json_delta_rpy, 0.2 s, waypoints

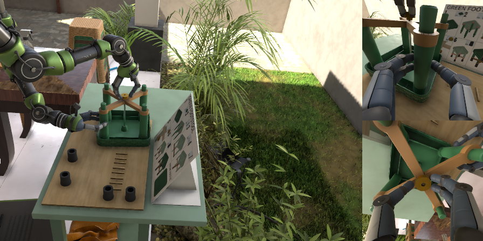R 567 102 203, -10 -4 -99, -94 -32 10, 34, tips 0 -26 145, 12 25 146, -12 25 146. L 472 22 120, 93 32 -17, 32 -95 0, 28, tips 0 23 144, 12 -23 146, -12 -22 146. Base. Camera 512 -1179 950, 20 81 -56, 98 -17 10

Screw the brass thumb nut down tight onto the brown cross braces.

{"right": {"position": {"x": 0.9, "y": -0.4, "z": -1.2}, "rotation": {"roll": 0.1, "pitch": -0.2, "yaw": 4.5}, "grip": 0.21, "thumb": {"thumb_x": 0.0, "thumb_y": 4.1, "thumb_z": 0.0}, "index": {"index_x": 0.0, "index_y": -4.5, "index_z": -0.1}, "middle": {"middle_x": 0.0, "middle_y": -4.0, "middle_z": 0.0}}, "left": {"position": {"x": -0.2, "y": 0.0, "z": 0.0}, "grip": 0.11, "thumb": {"thumb_x": 0.0, "thumb_y": -29.4, "thumb_z": -13.9}, "index": {"index_x": 0.0, "index_y": 23.4, "index_z": -8.9}, "middle": {"middle_x": 0.0, "middle_y": 24.0, "middle_z": -9.0}}, "base": {"forward": -0.1, "left": 0.1, "turn_left": 0.0}}
